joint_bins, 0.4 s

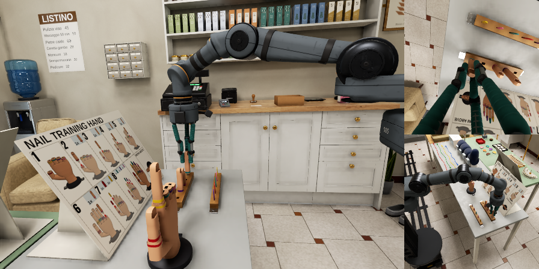R joints 16 -1 68 50 -21 74 -105, 695 -166 843, -1 1 -100, -93 36 1, 19. Torso joints 760. Base. Camera 409 575 1127, 28 -93 -24, -96 -28 -4

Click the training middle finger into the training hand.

124 124 89 180 133 112 141 19 128 128 128 128
